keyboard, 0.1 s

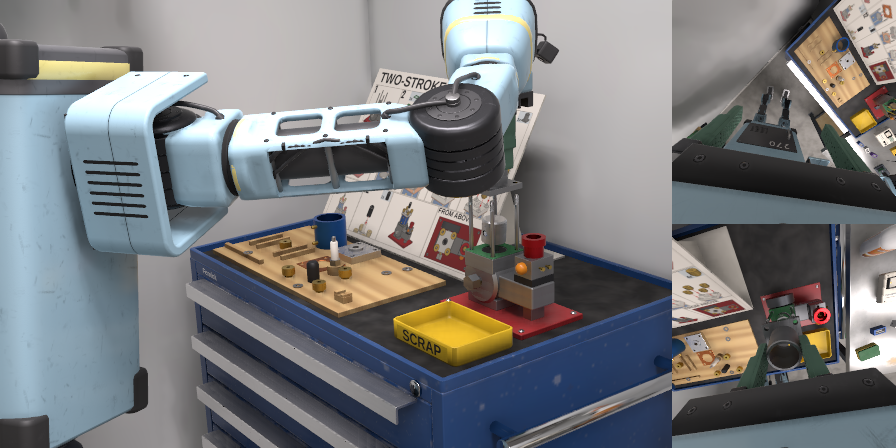R 191 341 1388, 0 100 1, 56 1 -83, 42. L -305 80 1588, 0 100 0, 93 0 -38, 110. Base. Camera 558, -2 29 96, 100 6 0

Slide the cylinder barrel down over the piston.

R> d1 f1 w1 x12
